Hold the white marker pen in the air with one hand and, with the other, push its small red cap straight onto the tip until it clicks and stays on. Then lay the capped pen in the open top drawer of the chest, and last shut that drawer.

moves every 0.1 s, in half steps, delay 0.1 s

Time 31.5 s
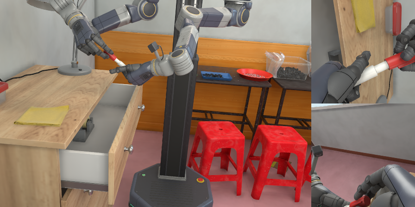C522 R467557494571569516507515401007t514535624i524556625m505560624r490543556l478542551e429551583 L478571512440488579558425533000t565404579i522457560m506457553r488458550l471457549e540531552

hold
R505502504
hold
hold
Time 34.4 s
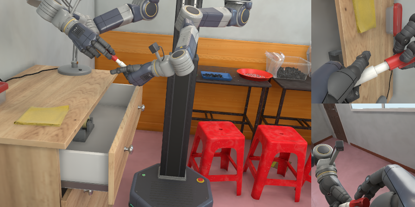C522 R468558493566567534546500411008t517534625i524557625m506558624r490543556l478542551e434549571 L478572512439488578557425533000t565404579i522458559m505457553r488458550l471457549e540531553

hold
hold
R512502507497492499500t499525490m500492497
R511502505492484498500
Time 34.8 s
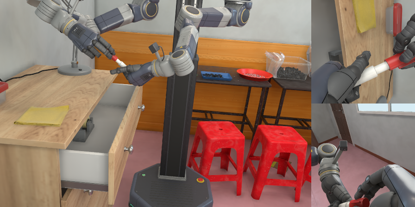C522 R468558493564568535550497413008t518534625i524557625m506557624r490543556l478542551e435548569 L478572512439488578557425533000t565404579i522458559m505457553r488458550l471457549e540531553

R512504504489478498500
R512504504487476499500
R512504504488480501500
R513504505493484500500
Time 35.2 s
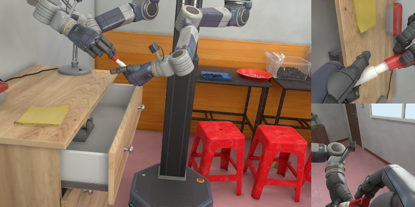C522 R468557493560570538561489422008t518534624i524558625m506557624r490543556l478542551e437547565 L478572512439488578557425533000t565404579i522458559m505457553r488458550l471457549e540531553

Rt497524490m500493497
hold
R509504506500496500500
Rt495524490
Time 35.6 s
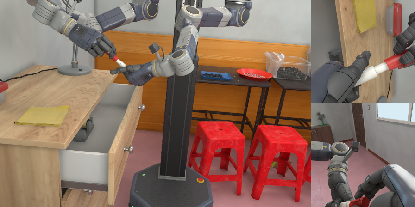C522 R468557493559571539565487425008t519534624i524558625m505557624r490543556l478542551e438546563 L478572512439488578557425533000t565404579i522458559m505457553r488458550l471457549e540531553

hold
hold
R508506509502502499500
R507506510505506497500
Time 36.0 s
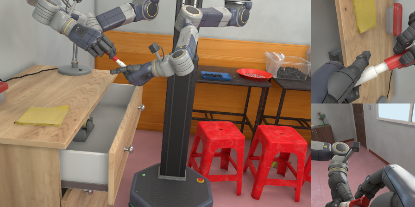C522 R468557492559571539565487425008t518534624i524558625m505557624r490543556l478542551e438545563 L478572512439488578557425533000t565404579i522458559m505457553r488458550l471457549e540531553

R506508508505510494500t494524490
R506510508507512493500
R507508510505510494500
R508508509504508495500
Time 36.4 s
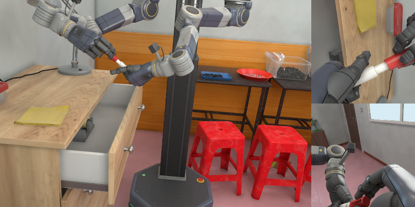C522 R468558493565567536557487419008t517535624i524558625m505558624r490543556l478542551e437549566 L478572512439488578557425533000t565404579i522458559m505457553r488458550l471457549e540531553

R509506506503504498500e498506508
R509506506e498498501
hold
hold
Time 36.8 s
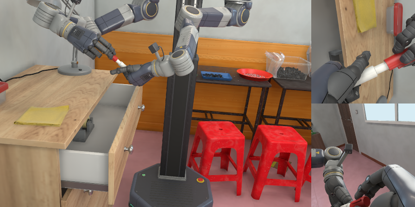C522 R468558493567565534554488417008t516535624i524558625m505558624r490543556l478542551e436550568 L478572512439488578557425533000t565404579i522458559m505457553r488458550l471457549e540531553

R508508509500504500500
R508508512499512498500
R509508513501514497500
R511508512502512499500
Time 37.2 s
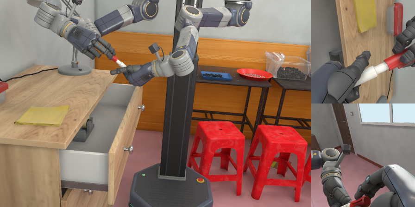C522 R468558493570565529548487414008t515535624i524558625m505559624r490543556l478542551e435552571 L478572512439488578557425533000t565404579i522458559m505457553r488458550l471457549e540531553

R511508509
R512508507500500500500
R511508505
hold
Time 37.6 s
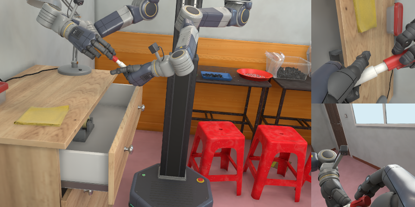C522 R468558494572564526544486411008t513536624i524558625m506560625r490543556l478542551e434555574 L478572512439488578557425533000t565404579i522458559m505457553r488458550l471457549e540531553

hold
R513508508
R516512509501496502500
hold
R514510507t500521492i498488496m500488496
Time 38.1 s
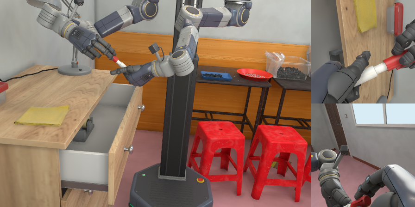C522 R468559494572565526544486411008t513536624i524557625m506560625r490543556l478542551e434555574 L478572512439488578557425533000t565404579i522458559m505457553r488458550l471457549e540531553

hold
hold
R509506506t501517494i498492497m500491496
R505502504t500506498i499498499m500497499
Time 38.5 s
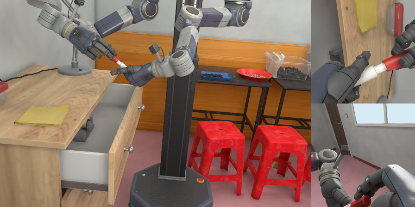C522 R469559494572565526545486412007t512536624i524556625m506560625r490543556l478542551e434555574 L478572512439488578557425533000t565404579i522458559m505457553r488458550l471457549e540531553

R502500503t500499500i500501500m500501500
R501498502501498502500t499498500i500502500m500502500
R501496502t499498500i500503500m500504500
R497494499t499497500i500504500m500505500
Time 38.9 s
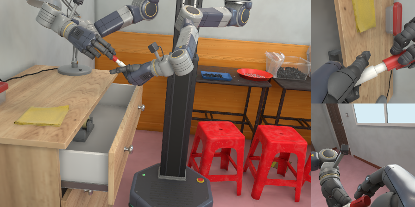C522 R468558494571565527545487412011t513534624i525558625m506561625r490543556l478542551e434554573 L478571512439488579557425533000t565404579i522458559m505457553r488458550l471457549e540531553

R486482493t501491500i500510500m500507500r500498504l501498502
R474470486t502492500i500511500l500499503
R471466486499500503500t502495500i499506500r500498507l500498506
R477470487i499501500r500500504l500499504
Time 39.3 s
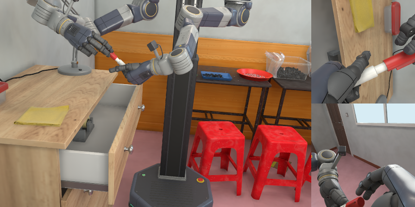C522 R464555492571565528546488412027t513526624i525568625m506568625r490541559l479541553e434550570 L477571512440489579558426533000t565404579i522458558m505457553r488458550l471457549e540531552

R488482493t501500500r500500502
R498492501r500500502l500500502
R502498503
Rr500500502
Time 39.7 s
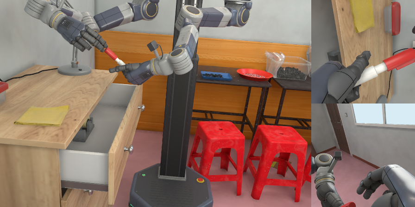C522 R460551490570566528546488412030t515525624i524570625m506569625r490541563l478539557e434545567 L478571512440489579558426533000t565404579i522458558m505457553r488458550l471457549e540531552

Rr500500502l501500501
hold
Rl501500501
R504500502
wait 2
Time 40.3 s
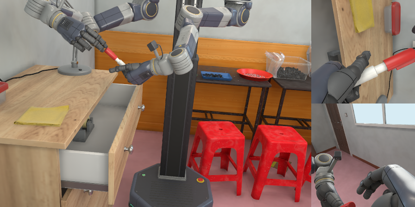C522 R460551490570566528546488412030t515525624i524570625m506569625r490541566l479539559e434545567 L478571512440489579558426533000t565404579i522458558m505457553r488458550l471457549e540531552

hold
Rt505501501i500504501m500501501
Rt529515498i502524500m500514504r500499507l500499501
Rt547534485i503551490m500539503r498506532l499500516
Rt545552468i502559477m499568487r494547553l492520540
Rt519559457i501542477m498563476r491591532l482563537
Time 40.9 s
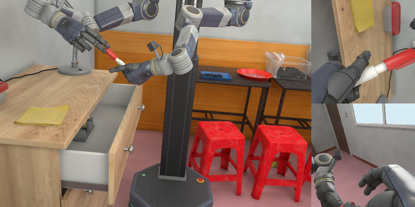C522 R460551490570566528546488412038t545539622i526596625m506587630r491539578l479538564e435545567 L477571512440489579558426533000t565404579i522458558m505457553r488458550l471457549e540531552

Rt493548462i500520485m498540476r494589501l481577510
Rt485527480i500509491r500557478l486557487
Rt491508496i499501500m500503496l496522487
Rt498493506i493479517m499480514r501498501l498504496
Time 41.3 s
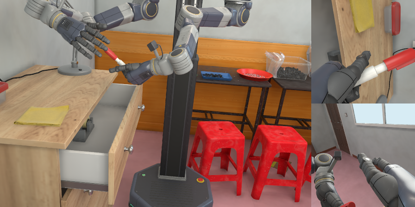C522 R460551490570566528546488412029t561601575i527639601m504651605r482637606l459613594e435545567 L478571512440489579558426533000t565404579i522458558m505457553r488458550l471457549e540531552

Rt495479512i490445528m499433520r503451520l502483509
Rt485466511i493422521m501403488r506410500l512442509
Rt472457502i498433506m502422458r507413460l519426479
Rt471462494i500461497m504463453r505452451l514446460
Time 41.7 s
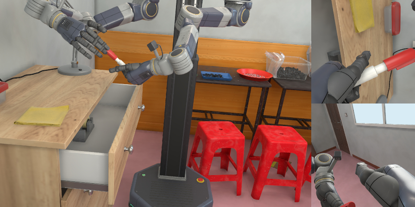C522 R460551490570566528546488412000t551583587i517588628m502580622r485588620l463593602e434545567 L478571512440489579558426533000t565404579i522458558m505457553r488458550l471457549e540531552

Rl510481467
Rt491490498i500495498m500499492r500498492
Rt497499497m500500498r500500494l501500495
R506500505498500501500t499499499i500499500m500500499l500500496
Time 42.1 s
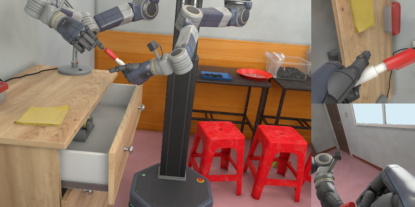C522 R460551490570566528546488412000t523545583i517549625m506544575r490540571l478538564e434545567 L477571512440489579558426533000t565404579i522458558m505457553r488458550l471457549e540531552

R512502514495502503500i500501500
R516506516t499500499
R516508513498502501500i500501500l500500499e496512515
R517510508t499501499
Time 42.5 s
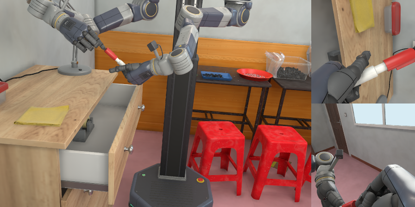C522 R462552491569567526545487412000t522543582i517547624m506544574r490540566l478538560e434548570 L478571512440489579558426533000t565404579i522458558m505457553r488458550l471457549e540531552

R517512508t499501499
R517514508
hold
R513508508i499505502
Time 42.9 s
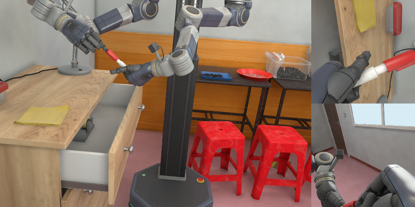C522 R464554492570567524544486411000t522543581i518545623m506544574r490540566l478539559e433550572 L478572512440489579558425533000t565404580i522458558m505458553r488458550l471457549e540531553

Ri499506502
Ri499503501
R514510507i499504501
R517512508
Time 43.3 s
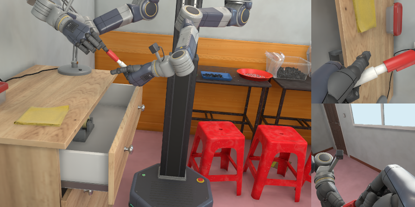C522 R464554492570567524544486411000t521544580i517547624m506544574r490540566l478539559e433550572 L478572512439488578558425533000t565404580i522458558m505458553r488458550l471457549e540531553

R518516509
R521518510
R522518511
hold
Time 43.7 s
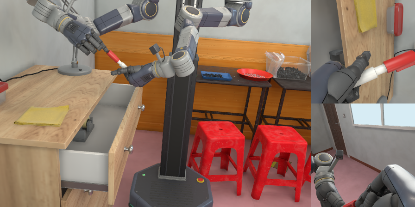C522 R464555492570567524544486411000t521544580i518546624m506544574r490540566l478539559e433551573 L479573512439488578557425533000t565404580i522458558m505458552r488458550l471457549e540531553

Ri499505502
hold
Ri499506502
R521516510 Lr500499498
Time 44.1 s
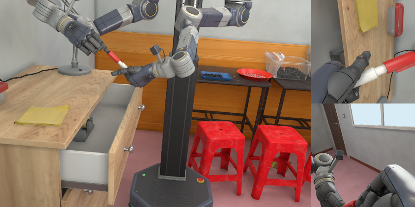C522 R465555492570567523543486411000t521544580i517547624m506544574r490540566l478539559e433551573 L479573512438487578557425533000t565404580i522458558m505458552r488458550l471457549e540531553

R525522512
R528526513
R531528513
R530528516 Li501498499
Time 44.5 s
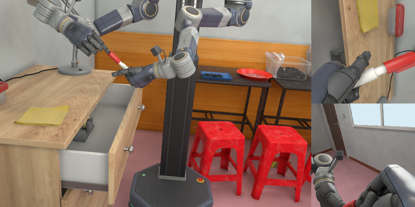C522 R465555492571567523543485411000t521544580i517547624m506544574r490540566l478539559e434552573 L479573512438487577557425533000t565404580i522459558m505458552r487458550l471457549e540531553

Ri499506502
hold
Ri499507502 Lt497498499
hold
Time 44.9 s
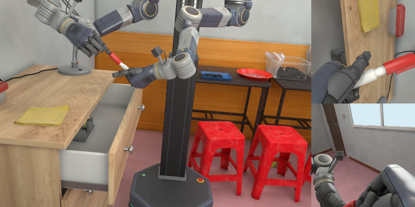C522 R466556492571567523543485411000t521544580i517547624m506544574r490540566l478539559e434553574 L480574512437487577557424533000t565404580i522459558m505458552r487458549l471457549e540532553

R525522512 Lt496498499
R526524509i499507502 Lt497499500
Lt497499500
R524524510 Lt496499500
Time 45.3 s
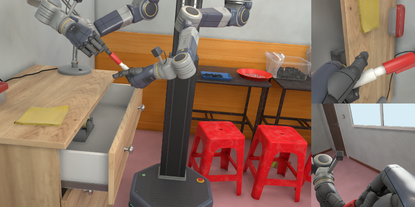C522 R466556492571567523543485411000t521544580i517548624m506544574r490540566l478539559e434553574 L480574512437486576556424533000t561402579i522459558m505458552r487458549l471457549e540532553

R524524510
hold
R524522510 Lt502501500
Lt506502501
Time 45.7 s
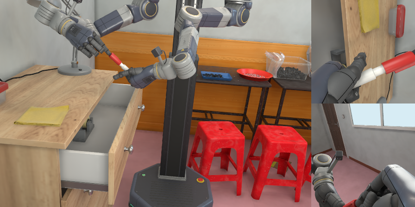C522 R466557492571567523543485411000t521544580i517548625m506544574r490540566l478539559e434553573 L480574512437486576556424533000t557401579i522459557m505458552r487458549l471457549e540532553

Lt508503501
hold
hold
R528526513
R532530515i499506501
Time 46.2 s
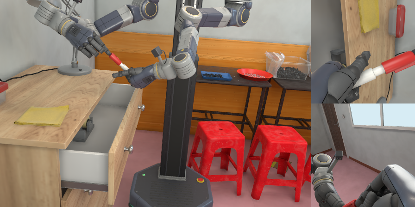C522 R466557492571567523543485411000t521544580i517548625m506544574r490540566l478539559e434553573 L480574512437486576556424533000t564404580i522459557m505458552r487458549l471457549e540531553

R530528516 Lr500499498l500499499
R523520513
Ri499508502 Ll500499499
Ri499507502
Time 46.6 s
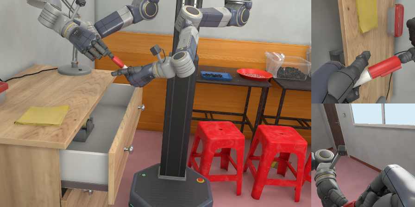C522 R468559493570567524543486411000t521544580i517546624m506544574r490540566l478539559e435556574 L479573512438487577557425533000t565404579i523458558m505458552r488459548l471457549e540531553

Lr500498498l500499499
hold
R518516509i498509502
R523520513i498510502
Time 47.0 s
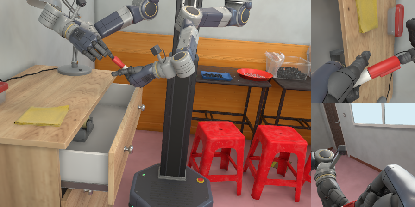C522 R469560493570567524543486411000t521544580i518545624m506544574r490540566l478539559e435556575 L479573512438487577557425533000t565404579i523458558m506458552r488459547l470457548e540531553

R527522515 Ll500499499
R527522515i498511503
R525520512i498514503
Ri498512503
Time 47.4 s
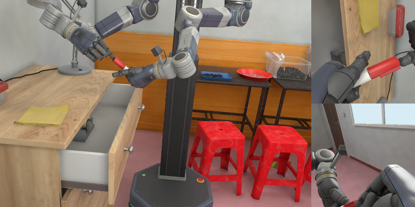C522 R469560494571567523543485411000t521544580i518545623m506544574r490540566l478539559e435557575 L480574512437487577556424533000t565404579i523458557m506458552r488459547l470458547e540531553

Ri498513503
R521516510i498514503
R512506507
R498492504i498515503
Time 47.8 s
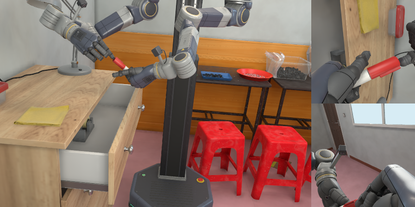C522 R469560493571567523543485411000t521544580i518546624m506544574r490540566l478539559e435557575 L480573512437487576556425533000t565404579i523458557m506458552r488459547l470458547e540531553

R488482501i498515503e494474487
R480474499i498513502
R474468498i498510501
R476468497i500498499
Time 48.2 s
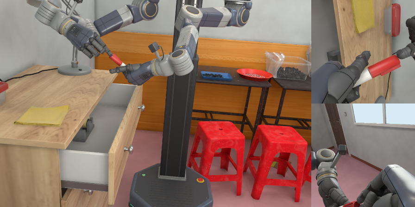C522 R465556493570567525545487412000t521544580i516557627m506544574r490540566l478539559e433552573 L477571512439488578558426533000t565404579i523458558m506458552r488459547l470457547e540531553

R487480499i501492498
Ri501492498
hold
Ri500499500
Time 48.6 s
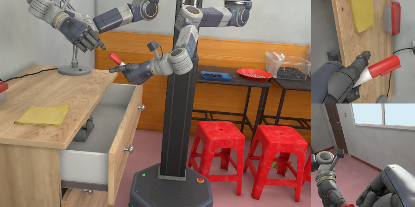C522 R462552492570567525545487412000t521544580i517548625m506544574r490540566l478539559e433548571 L478571512440489579558426533000t565404579i523458558m506458552r488459547l470457547e540531553

hold
Rt499500508i499508502m500500504
Rt498492529i500528504m499505522
Rt495467542i502542503m499528543
R504496502t495449533i504544498m500551543l501500500
Rt497455514i506530496m501554526
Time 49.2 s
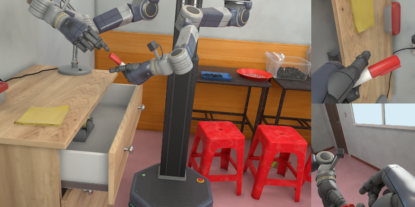C522 R462552492570567525545487412030t518526618i518583629m505559611r490540566l478539559e433548571 L478571512440489579558426533000t565404579i523458558m506458552r488459547l470457547e540531552

Rt499474499i504516496m501532508
Rt499490498i503508498m501516500
hold
hold
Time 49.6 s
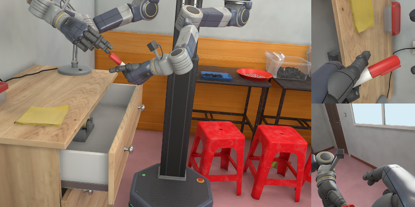C522 R462552492570567525545487412096t515489623i523605624m506604626r490540566l478538559e433548571 L478571512440489579558426533000t565404579i523458558m506458552r488459547l470457547e540531552

Rt500499500
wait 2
R510502493504510502500t500505501i500492501m500495499 L504500495503490498500
R518504483511518505500t500513501i500485501m500488499 L507502488506478498500
R523504477514524507500t500514501i500486500m500488500 L509502484508472497500
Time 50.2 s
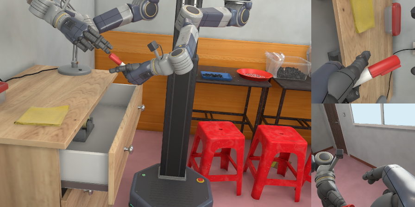C522 R462552491570567524542488410096t515488623i523603625m506605625r490540566l479538559e433548572 L478571511438488578557425534000t565404579i523458558m506458552r488459547l470457547e540530553

R528502474516530506500t500511501i501489500m500487501 L508502483509472496500
R530504473517532508500i501488500m500487500 L506502481509470496500
R529504471517532508500i500487500m500488500e496488501 L506502481508470497500
R529504471517532508500t500502498i500488500m500488500 L506502481509470499500
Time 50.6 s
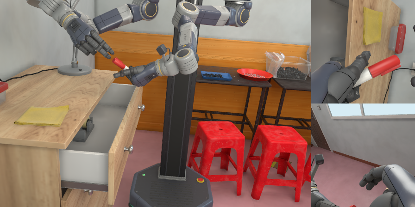C522 R467554485571568518523501403067t515504626i524585625m506588626r490540566l479538559e433549573 L478572506422486561546421540000t565404579i523458558m506458552r488459547l470457547e536527558

R529506471517532508500t500507499i500495500m500488500 L506502481511470498500
R530506470517532508500t500510500i500495500m500495500 L506502481509470496500
R529504471517532508500t500511500m500495500 L505502482509470496500
R528504476517532508500t500512500 L505502482509470496500
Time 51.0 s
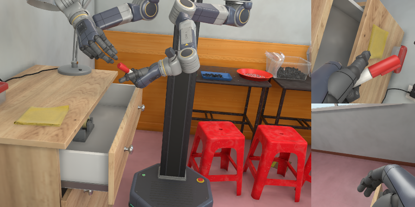C522 R473555477571570510499515401049t515510624i524574625m506574625r490540566l479538559e432545571 L478573501410484541535417544000t565404579i523458558m506458552r488459547l470457547e534524562

R527506479517532508500t500502500i500498500 L505502482508470497500
R526506482516532506500t501508498i499494499m500494498r500500498l500501499e503468483 L505502482508470497500
R526508485518532505500t500502500i500499500m500499500r500500499l500501500 L504500481509470496500
R525508490519532506500t501510498i500497499m500497499r500500499l501501499 L505500482509470496500
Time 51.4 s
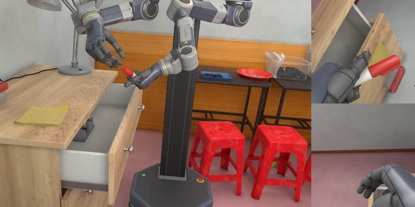C522 R478557472569573503475528407035t515519624i524570625m506570625r490540566l478539559e433539568 L479573495403484518522414545000t565404579i523458558m506458552r488459547l470457547e531521568

R523508494517532508500t500500501i500503501m500503501r500500501l501500501 L505502482509468496500
R521508498517532508500 L502502482509468496500
R521510503517530508500 L502500482509470496500
R519512506517530508500 L504500481508470497500
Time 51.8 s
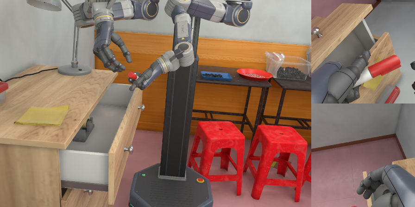C522 R483559469565576497452538421032t515523624i523570626m506570625r490540566l479539559e434533564 L479574490401487494509410542000t565404579i523458558m506458552r488459547l470457547e529517573

R518512509519532506500 L502500482508470497500e491504526
R517512510519532506500 L502502482509470496500e490510531
R518510512517532508500 L503502483509470496500e490514528
R518512512517532508500 L502502482511468498500e492512524
